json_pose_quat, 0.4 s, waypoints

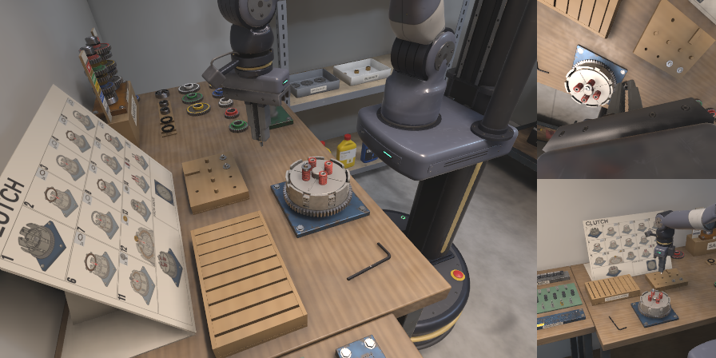R 508 119 1036, 1 0 -100, 71 -71 1, 9. Base. Camera 635 631 1344, -20 -75 -63, -95 31 -8
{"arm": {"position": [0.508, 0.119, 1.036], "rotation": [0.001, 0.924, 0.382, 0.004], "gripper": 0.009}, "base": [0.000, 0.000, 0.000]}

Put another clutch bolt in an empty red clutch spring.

{"arm": {"position": [0.442, 0.186, 1.027], "rotation": [-0.001, 0.924, 0.383, 0.002], "gripper": 0.000}}
